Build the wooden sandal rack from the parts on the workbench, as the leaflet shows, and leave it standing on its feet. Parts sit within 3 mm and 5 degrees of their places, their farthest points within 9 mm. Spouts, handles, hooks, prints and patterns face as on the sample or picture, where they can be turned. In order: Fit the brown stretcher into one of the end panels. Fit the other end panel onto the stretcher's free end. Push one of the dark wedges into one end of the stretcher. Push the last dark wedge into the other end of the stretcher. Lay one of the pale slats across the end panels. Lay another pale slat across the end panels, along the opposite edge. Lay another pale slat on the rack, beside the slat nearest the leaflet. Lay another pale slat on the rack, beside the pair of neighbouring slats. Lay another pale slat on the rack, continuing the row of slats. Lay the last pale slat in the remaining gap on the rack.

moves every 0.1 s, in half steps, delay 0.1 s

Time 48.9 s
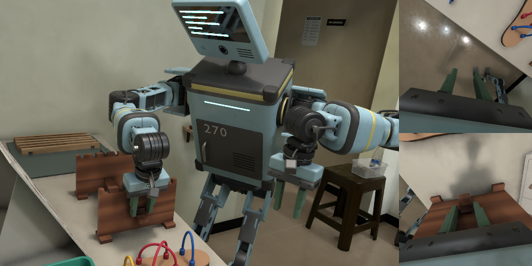C516 R471620460491597524414505449037e445559517 L560594430500600500423499564039e633544456

R506420492e507452495
R501400498e499438504
R478406529497508500500e461432527
R454428563496518499500e420432560
R436460587495526496500e400448583
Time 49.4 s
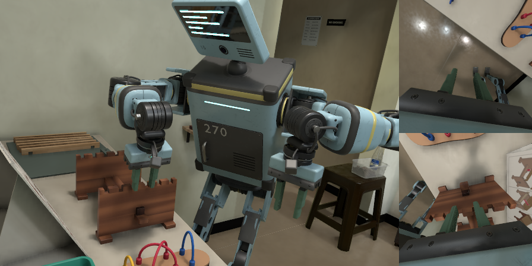C516 R470598461491597523413504451031e443546518 L561594430499600500423499564039e633544456

R430482598494530495500
R426496602493532496500
R426502602494530498500
R426502602494530498500e425504620
R426502602494530498500e436502627
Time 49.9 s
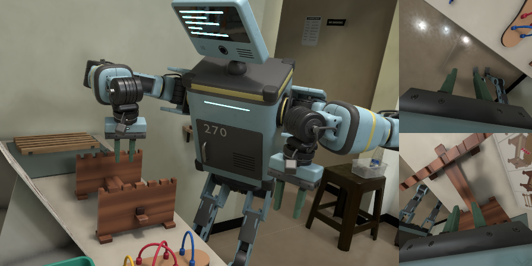C516 R451592486499599517403503475028e416540545 L560595430500600500423499564039e633544456

R425502604493532499500
R427502601494530500500
R429504599494530500500
R426500600493530502500
R426500600493530502500
